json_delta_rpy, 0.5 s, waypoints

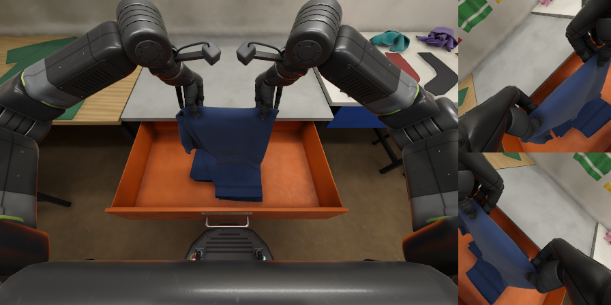R 440 -90 352, -26 2 -97, 95 21 -25, 3, tips 17 32 124, 22 51 126, 3 49 126, -12 48 122, -27 49 109. L 442 92 352, -25 -2 -97, -95 21 25, 2, tips 20 -36 124, 21 -55 127, 6 -51 127, -13 -48 122, -28 -49 109. Base. Head 0 54. Camera 102 0 694, 52 0 -86, 0 -100 0

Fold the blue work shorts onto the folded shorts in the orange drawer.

{"right": {"position": {"x": -29.0, "y": -0.6, "z": -18.3}, "rotation": {"roll": -0.5, "pitch": 1.3, "yaw": 0.5}, "grip": 0.00, "thumb": {"thumb_x": 3.5, "thumb_y": 41.8, "thumb_z": -21.3}, "index": {"index_x": -3.6, "index_y": -25.5, "index_z": -13.0}, "middle": {"middle_x": 2.7, "middle_y": -13.6, "middle_z": -7.6}, "ring": {"ring_x": 0.2, "ring_y": -0.9, "ring_z": -0.4}}, "left": {"position": {"x": -29.8, "y": -1.2, "z": -19.3}, "rotation": {"roll": 0.3, "pitch": 1.4, "yaw": 0.0}, "grip": 0.00, "thumb": {"thumb_x": 1.5, "thumb_y": -39.5, "thumb_z": -21.4}, "index": {"index_x": -1.9, "index_y": 24.9, "index_z": -11.6}, "middle": {"middle_x": -0.9, "middle_y": 14.2, "middle_z": -7.8}, "ring": {"ring_x": 0.2, "ring_y": 0.8, "ring_z": -0.4}, "little": {"little_x": 0.1, "little_y": 0.0, "little_z": 0.0}}, "head": {"pan": 0.0, "tilt": -0.1}}
